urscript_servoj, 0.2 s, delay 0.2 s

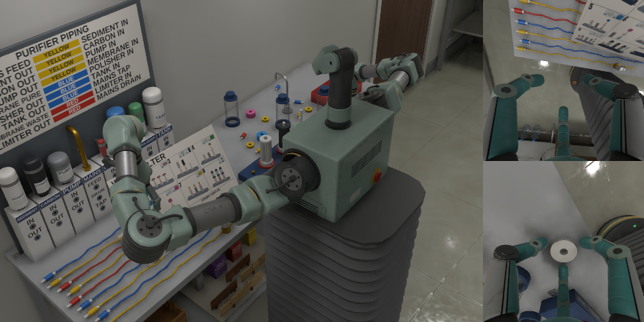R joints 65 83 -91 79 -109 76 37, 360 -625 815, 0 0 -100, -46 89 0, 58, tips 0 -37 147, 32 18 146, -32 18 146. L joints 131 79 -106 115 -126 140 -66, 345 433 1122, 1 0 -100, 64 -77 1, 69, tips 0 43 147, 37 -21 147, -37 -21 147. Torso joints 377. Base. Camera -566 963 2017, 56 -57 -60, -74 -67 -6
servoj([1.1418, 1.4465, -1.5844, 1.3749, -1.9085, 1.3285, 0.6398]) # right
rq_move(151) # right
set_thumb([0.000, -0.037, 0.147]) # right
set_index([0.032, 0.018, 0.146]) # right
set_middle([-0.032, 0.018, 0.146]) # right
servoj([2.2903, 1.3826, -1.8430, 2.0085, -2.2004, 2.4379, -1.1508]) # left
rq_move(131) # left
set_thumb([0.000, 0.043, 0.147]) # left
set_index([0.037, -0.021, 0.147]) # left
set_middle([-0.037, -0.021, 0.147]) # left
set_torso([0.377])
set_base([0.000, 0.000, 0.0000])

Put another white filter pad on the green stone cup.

servoj([1.1350, 1.4406, -1.5867, 1.3668, -1.9032, 1.3180, 0.6399]) # right
rq_move(166) # right
set_thumb([0.000, -0.029, 0.147]) # right
set_index([0.025, 0.014, 0.147]) # right
set_middle([-0.025, 0.014, 0.147]) # right
servoj([2.2890, 1.3805, -1.8427, 2.0071, -2.1992, 2.4365, -1.1493]) # left
rq_move(130) # left
set_index([0.037, -0.022, 0.147]) # left
set_middle([-0.037, -0.022, 0.147]) # left
set_base([0.000, 0.000, 0.0002])
